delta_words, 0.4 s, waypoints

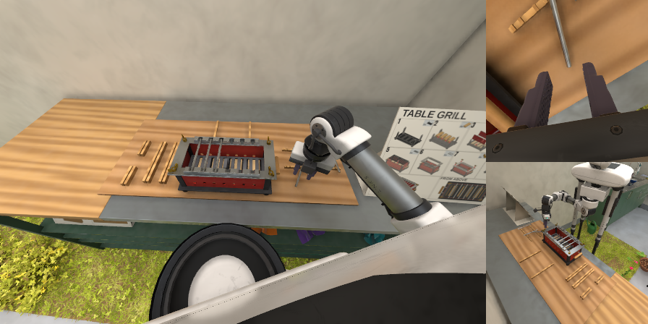R 198 452 295, 4 99 10, 90 0 -44, 34. Base. Head -16 53. Camera 537, 0 80 60, 100 0 0

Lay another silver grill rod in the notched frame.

R right 7 down 24 away 17 ccw 1 close 8 B500500499 E501500
